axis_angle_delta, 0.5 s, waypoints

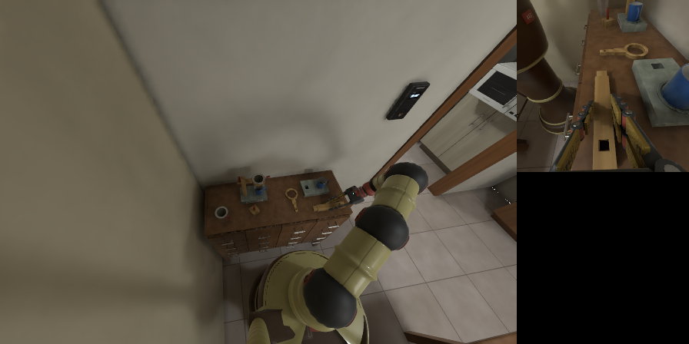R 464 -323 31, -2 73 -69, 100 3 0, 33. Camera 52 175 1021, 59 -6 -81, -11 -99 0

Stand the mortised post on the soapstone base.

position: 0.9 0.7 5.6; rotation: -1.00 -0.05 0.02 7.3; gripper: 2.4
